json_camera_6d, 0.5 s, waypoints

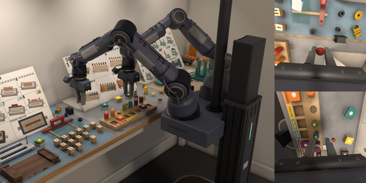R -45 8 1830, -1 92 40, -75 -27 61, 29. L -281 51 1777, -2 92 40, -75 -28 60, 24. Base. Camera 840, 1 -92 -40
{"right": {"position": [-0.045, 0.008, 1.830], "rotation": [-0.667, 0.295, -0.684, -0.745, -0.274, 0.608], "gripper": 0.029}, "left": {"position": [-0.281, 0.051, 1.777], "rotation": [-0.662, 0.290, -0.691, -0.749, -0.276, 0.602], "gripper": 0.024}, "base": [0.000, 0.000, 0.000]}

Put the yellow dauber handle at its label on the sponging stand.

{"right": {"position": [0.003, -0.042, 1.929], "rotation": [-0.664, 0.293, -0.688, -0.748, -0.268, 0.607], "gripper": 0.029}, "left": {"position": [-0.186, 0.066, 1.723], "rotation": [-0.661, 0.292, -0.692, -0.751, -0.265, 0.605], "gripper": 0.000}, "base": [0.001, -0.001, 0.000]}
